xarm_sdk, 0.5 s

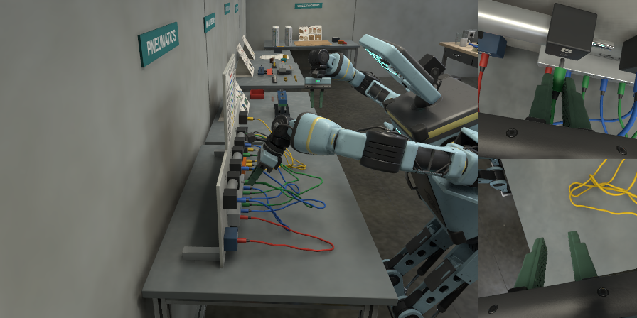R 411 -414 280, 2 24 -97, 100 -3 1, 27. L 686 167 197, 51 -1 -86, -1 -100 0, 13. Base. Camera 654 1273 761, 6 -91 -40, -100 -6 -2
right.set_servo_cartesian([410.9, -414.1, 280.5, 179.5, -14.2, 88.3])
right.set_gripper_position(206)
left.set_servo_cartesian([686.4, 166.5, 196.7, 179.8, -30.8, -0.4])
left.set_gripper_position(98)
base.move(0.0, 0.0, 0.0)

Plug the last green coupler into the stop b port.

right.set_servo_cartesian([410.9, -414.0, 280.5, 179.4, -14.1, 88.1])
left.set_servo_cartesian([689.3, 165.9, 199.1, 179.9, -30.8, -0.4])
left.set_gripper_position(2)
